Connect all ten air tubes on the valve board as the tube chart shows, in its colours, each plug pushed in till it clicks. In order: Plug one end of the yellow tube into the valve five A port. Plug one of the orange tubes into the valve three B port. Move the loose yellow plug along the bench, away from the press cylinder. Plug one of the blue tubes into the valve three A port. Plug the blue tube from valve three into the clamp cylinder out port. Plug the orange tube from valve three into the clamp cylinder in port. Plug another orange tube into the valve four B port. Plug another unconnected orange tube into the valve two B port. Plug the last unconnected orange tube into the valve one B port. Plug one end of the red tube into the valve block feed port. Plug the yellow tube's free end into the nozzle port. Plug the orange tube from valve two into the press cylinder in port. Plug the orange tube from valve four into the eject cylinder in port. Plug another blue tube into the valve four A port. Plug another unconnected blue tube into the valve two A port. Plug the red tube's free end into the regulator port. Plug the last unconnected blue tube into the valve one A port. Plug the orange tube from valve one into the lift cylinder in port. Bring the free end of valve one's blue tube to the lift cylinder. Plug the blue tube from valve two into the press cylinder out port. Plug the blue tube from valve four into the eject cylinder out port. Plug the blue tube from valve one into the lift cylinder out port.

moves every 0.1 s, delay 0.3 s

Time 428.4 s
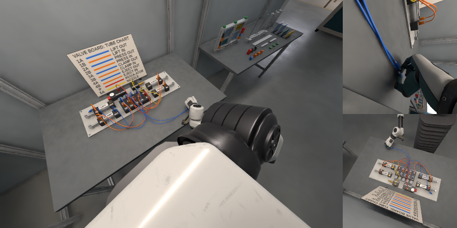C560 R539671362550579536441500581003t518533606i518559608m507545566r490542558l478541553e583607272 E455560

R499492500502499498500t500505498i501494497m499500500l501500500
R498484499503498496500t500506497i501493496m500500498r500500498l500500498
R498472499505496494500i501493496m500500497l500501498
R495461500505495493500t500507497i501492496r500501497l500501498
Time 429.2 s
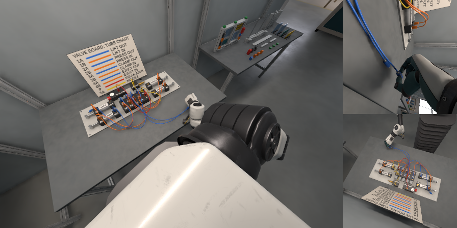C560 R537657363553572545436499577002t518533606i518558608m507544564r490542557l478542552e588601276 E455560

R455488503492499519500
R457492501491500520500
R458492498490500520500
R459491495489500519500
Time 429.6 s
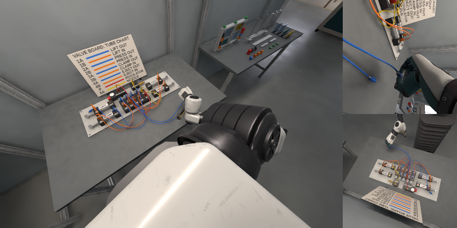C560 R522648364538582543435491575003t517533607i518558608m507545563r490543556l478542551e585603280 E455560

R458488491488498518500
R458486487487497517500i502492495
R458484484486495516500t501508496
R458483485486495516500t501510495i502490493
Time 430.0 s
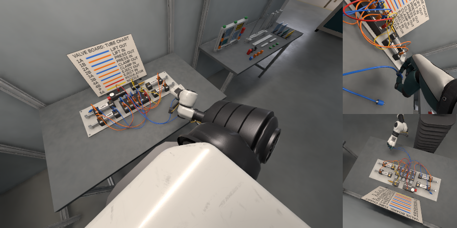C560 R505645362515594530437485577003t517533607i518558608m507545563r490543556l478542551e578608283 E455560

R457482499486495516500t501511495i502489493
R456483517487497516500t502513494i503487492
R459486536488500515500t502514492i503486491
R463490547488503515500t502516491i503485490
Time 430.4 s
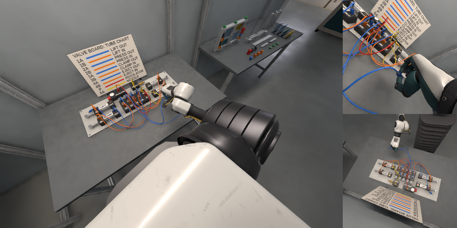C560 R488639356492599513436485575003t517533607i518558608m507545563r490543556l478542551e572612288 E455560

R467495550487505515500
R471500548487507515500i503485490
R475510541487508514500
R479520534486510513500
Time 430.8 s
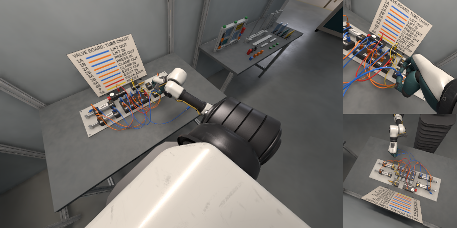C560 R473636371472596496440486579002t517534607i520558608m507545563r490543556l478542551e559613302 E455560

R486532522486509510500
R492537513487508507500
R497534506490507504500
R499525503494506502500
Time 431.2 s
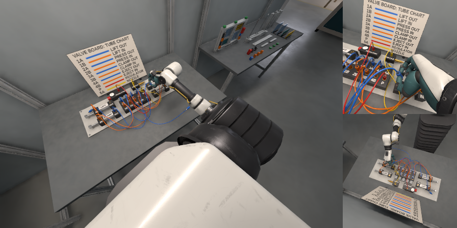C560 R464642384455588482451492587003t517534607i518558608m507545563r490543556l478542551e546615308 E455560

R499514501497503500500
Rt502513493i503488493r499500499
R500499499t501508496i501492496
Ri499492496
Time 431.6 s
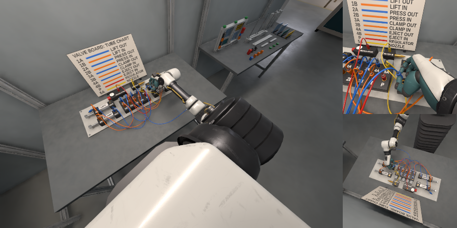C560 R463653386451584477457500590003t517534607i518558608m507545563r490543556l478542551e541616307 E455560

hold
hold
hold
R501498498
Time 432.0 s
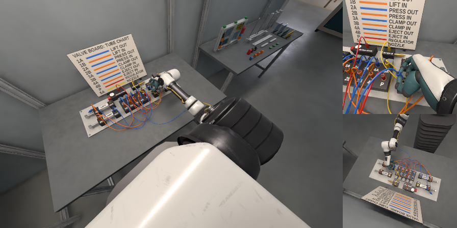C560 R463653386451584477457500590002t517534607i518558609m507545563r489543556l478542551e541616307 E455560

hold
hold
hold
R503490500
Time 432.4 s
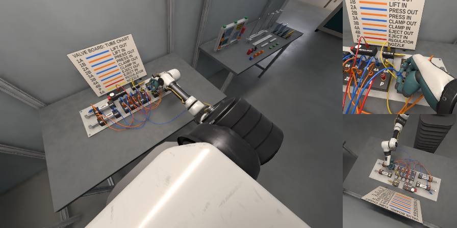C560 R463653386451584477457500590002t517534607i518558609m507545563r489543556l478542551e541616307 E455560

R506481502501500498500i501493496
R511469504504500493500t501507497
R514464503506500489500
R520464498508500485500
R525473491508499483500t502508496i502492496
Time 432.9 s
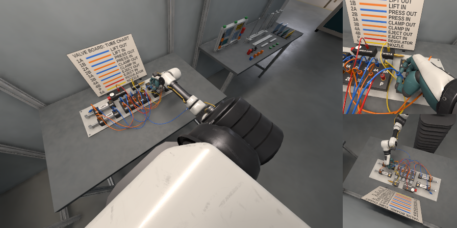C560 R465649387452585477457500590002t517534607i518558609m507545563r489543556l478542551e544615308 E455560

R530484485509499481500t502509496i502492495
R531494482509499481500i502491495
R530501480509499481500t501511495i501490494
R529504480509499481500t501511494i501489494
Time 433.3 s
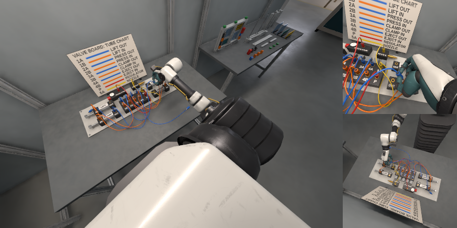C560 R474638386471595487457499590003t517533607i519558609m507545563r489543556l478542551e550612309 E455560

R528507481509499481500
R527510483509499481500
R525515484509499480500
R523519485509499481500
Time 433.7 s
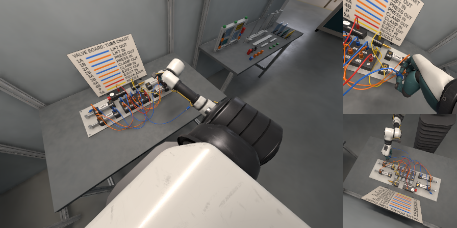C560 R487638379495600499456499590003t517533607i518558609m507545563r489543556l478542551e555614303 E455560

R521524487509500481500
R519528489509500481500
R517532491509499481500t502510495i502490494
R517535492510499481500t502511494
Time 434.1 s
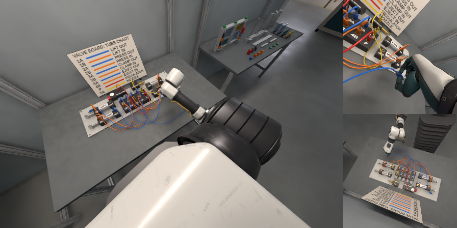C560 R498645374520597511455499589003t517533607i518558609m507545563r489543556l478542551e553621291 E455560

R516536492509499482500
R513537492508500484500
R509531495506500489500t501509496i502491495
R506525497503499494500t501506497i501494497
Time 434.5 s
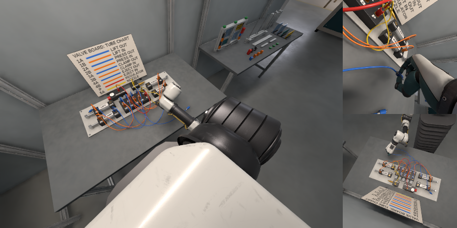C560 R506657372543587523454500589003t517533607i518558609m507545563r489543556l478542551e547626278 E455560

R503517499
R501511499501500499500
R499505499m500500501r500500501
hold
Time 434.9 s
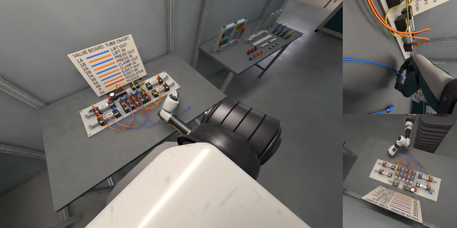C560 R510669370554579528453500589003t517533607i518558609m507545563r489543556l478542551e544627273 E455560

hold
hold
hold
hold
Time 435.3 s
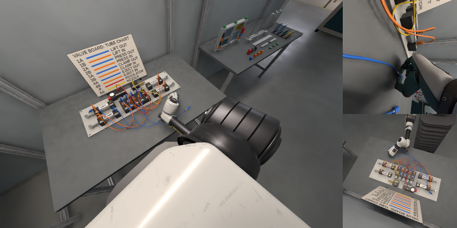C560 R510671370555579529454500589003t517533607i518558609m507545563r490543556l478542551e544627272 E455560

R499499500
hold
hold
R498499500t500503499i500497499
Rt501500500i500499500
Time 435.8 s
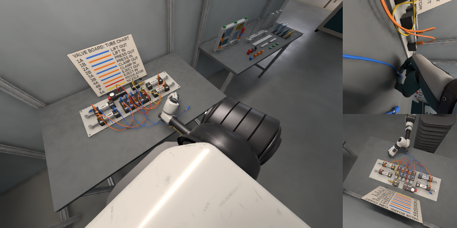C560 R510671370554579529454500589003t517533607i518558609m507545564r490543557l478542551e544627272 E455560

Rt500498500i500502500
Rt500495500i499505499
Rt500494500i499508499m500499503r500500502l500499501
Rt500497499i499506499m500499506r500498503l500500503
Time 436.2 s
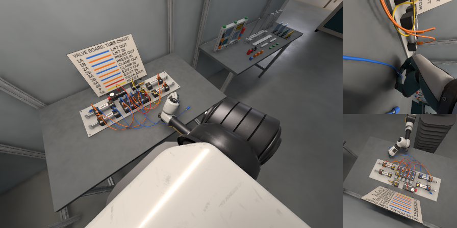C560 R510671370554579529454500589003t517533607i518558609m507545564r490543557l478542551e543627273 E455560

Rt500500499i500503500m500499507r501496504l500499503
Rt500502500m500500506r500498505l501498506
Ri500499500m500500504r500500504
Rm500500503r500501503l501500503
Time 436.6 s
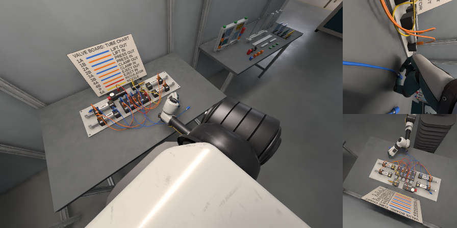C560 R510671370554579529454500589012t517528607i517565608m507544568r490542559l478541553e543627272 E455560

Rr500500502l500500502
Rr500500502
R500499499500496500500r500500502
R500499499500491500500l501500501
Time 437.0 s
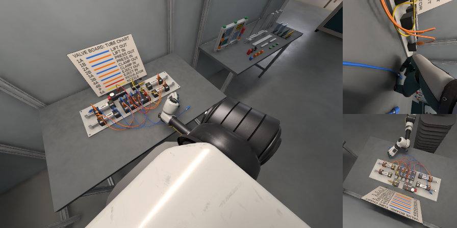C560 R510671370554579529454500589010t517529607i517565608m507544573r490541564l478540558e543627272 E455560

R501499498500488500500
R501498498500487500500
R501499499500490500500
R500502499500494500500
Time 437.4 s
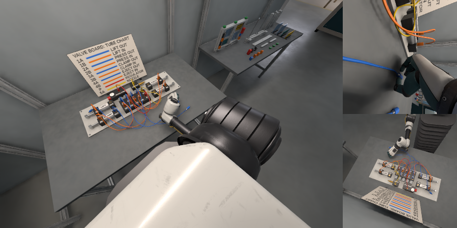C560 R510671370552579533447500585009t517530607i517565608m507544574r490540566l479539559e547627272 E455560

R499503500
hold
hold
Rt501501500i500499500
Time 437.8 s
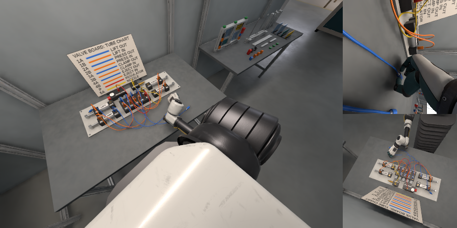C560 R510672370548579538438500578009t517530607i517565608m507544574r490540566l479539560e551626271 E455560

R500501499t501505500i501495500
hold
Ri501495500
Ri500495500
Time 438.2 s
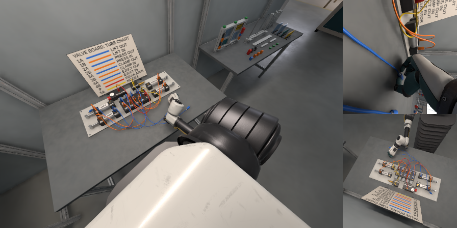C560 R510672370548579539438500578009t517530607i518564608m507544574r490540566l479539560e551626271 E455560

Rt500498500i500499500
Rt500500498i500498498m500500499r500500499l500500499
Rt501501498i501498498m500500497r500500497l500500497
Rt501503499i501496499
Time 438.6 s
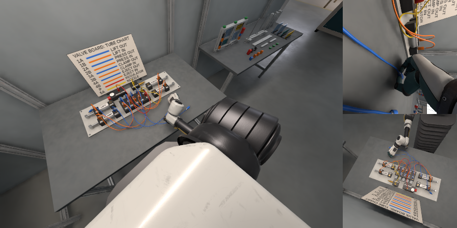C560 R510672370548579539438499578003t517534607i518559608m507544574r490540566l479539560e551626271 E455560

Rm500500497r500500497
Rm500500497r500500497l501500498
R500498499t501506497i501493497m500500497l500501498
R500492499t501512494i502489494m500500497r500500497l500501498
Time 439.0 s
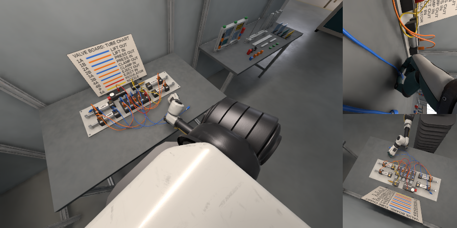C560 R510672370548579539438499578003t518533606i519559607m507544571r490540563l479540557e551626271 E455560

R500480500498501501500t501514492i502487492m500500497r500500497l500500498
R499467500497501504500t501511495i502489494m500500497l500501498
R497456498495502509500t501506498i499493497m500500497r500501497l500501498
R493450493492503513500l500501498
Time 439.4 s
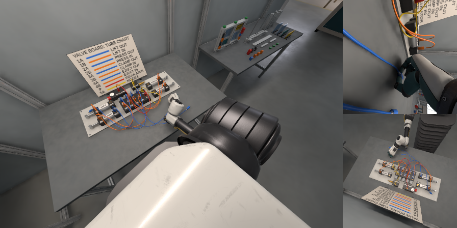C560 R510670370548579538438500578002t518534606i519558608m507544567r490540560l479540555e552625272 E455560

R484453485490503515500t502506498i499492496m500501498l500501498
R474465474489503516500t502508496i501490494r500501499
R467474469489503517500t502510495i502489493
R465478469489503517500t502512494i502488492r499502499
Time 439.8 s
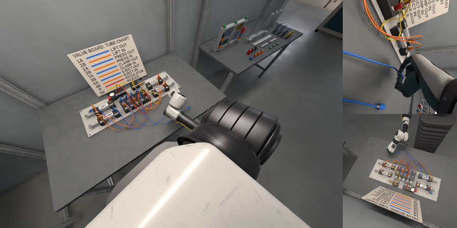C560 R508654368538587531440498580001t517534606i519558608m507544564r490541557l478541552e560621279 E455560

R464477476489503517500t502513493i502487491
R464476486489504517500t502514493i501485491
R465478502488504517500t502515492
R467483519488503518500t501513493i503487492
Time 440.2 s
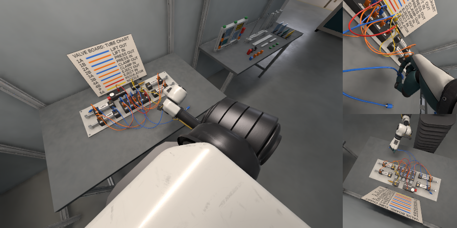C560 R496645357518597517444496583002t518534606i520558608m507545563r490543556l478542551e554624277 E455560

R472488533489503517500t501512494i503489493
R475491539489503517500t501513493i503487492
R475493542489504518500t501515492i502486491
R474496544489504518500
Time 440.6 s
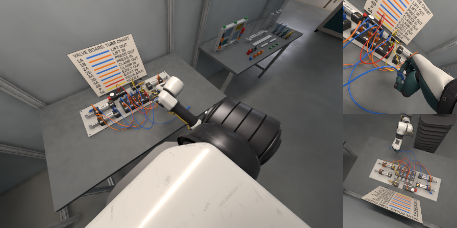C560 R482638359495600501449497586002t518534606i518558608m507545563r490543556l478542551e552621290 E455560

R473504544490504518500
R474515542490504517500
R479528534491504516500
R487536521493503514500
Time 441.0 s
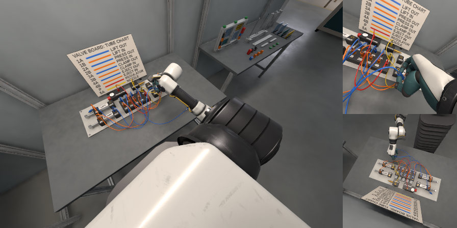C560 R472636374473595487453499588002t518534606i519558608m507545563r490543556l478542551e549615305 E455560

R494537510496503510500
R498530504498502506500
R499519501
Rt501514493i502486492
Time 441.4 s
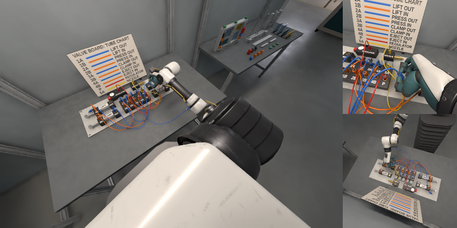C560 R464646385454586477457501590002t518534606i519558608m507545563r490543556l478542551e543616307 E455560

Rt501509496i502490495m500501499
R500499500t500507497i500492496
Rt501507497
hold
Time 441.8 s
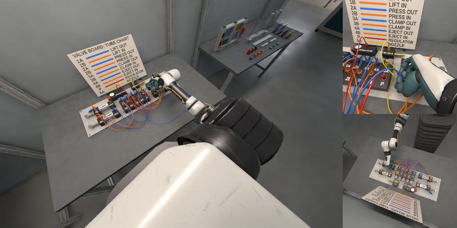C560 R463653386450584477458500591001t517535606i521558608m507545563r490543556l478542551e541616307 E455560

hold
hold
R499500498498500503500
R498501497497500506500
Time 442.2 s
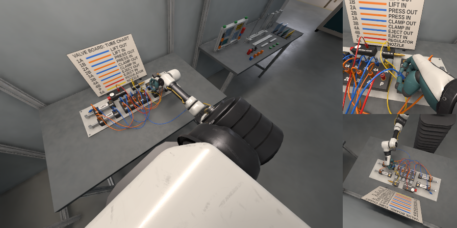C560 R463653386451584477458500591002t517534606i518558609m507546562r490543556l478542551e541616307 E455560

R499502497496500508500t501507497
R499502498497500507500t501506497i501493496
R500503499498500505500
R500504499
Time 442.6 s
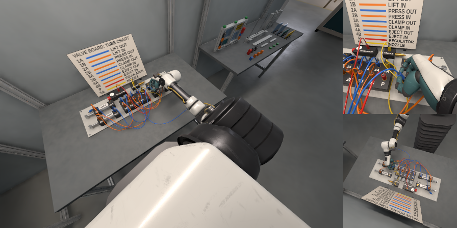C560 R463654386445580474458500591002t517534606i518558609m507546562r490543556l478542551e542616307 E455560

R501503499
R502502500
R505501501
R507500502
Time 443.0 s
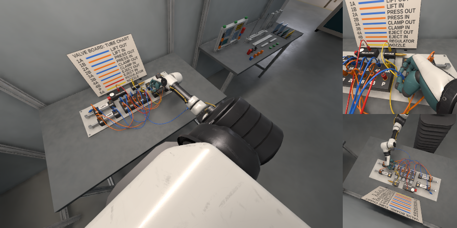C560 R463656386442577473458500591002t517534606i518558609m507546562r490543556l478542551e543616307 E455560

R509500503501500497500
R510501503502500494500t501508497i502492496m500499501
R507503502503500492500t501509496i502490495
R503505500503500492500t501511495i502489494
